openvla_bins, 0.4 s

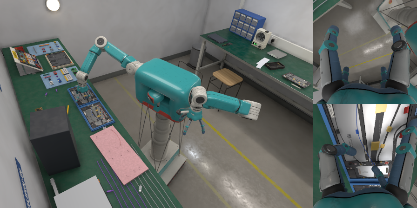R -603 -63 1726, -22 68 70, 92 39 -9, 50, tips 0 -32 112, 94 0 110, 0 32 112, -96 0 108. L 192 117 1150, -7 74 67, -80 -44 41, 126, tips 0 73 123, 73 0 123, 0 -73 123, -73 0 123. Base. Camera 1181, 7 -74 -67

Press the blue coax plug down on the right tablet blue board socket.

128 134 132 128 128 128 101 128 128 128 128 128 128 128 128 128 128 128 128 128 128 128 128 128 128 255 128 128 128 128 128 128 128 128 128 128 128 128 128 128 128
